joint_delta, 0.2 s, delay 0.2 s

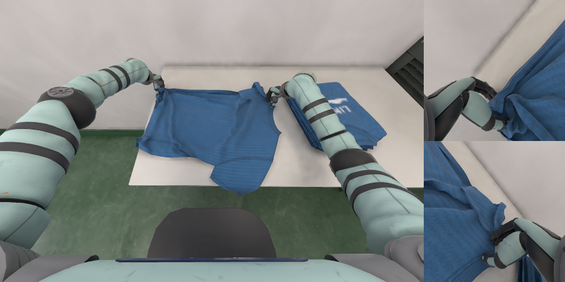R joints 49 37 -18 73 60 -78 33, 658 -281 16, 0 0 -100, 99 14 0, 26, tips 13 20 104, 18 58 106, 4 59 105. L joints 84 37 -89 34 106 -40 23, 742 260 16, 0 -1 -100, -100 9 0, 44, tips 13 -11 104, 18 -68 105, 4 -68 105. Torso joints 208. Base. Head 0 50. Camera 156 0 513, 50 0 -86, 0 -100 0

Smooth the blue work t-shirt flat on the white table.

R500500500499500500500501t500500500i500500499m500500500 L501498503494503497496499t500500500i500500500m500500500
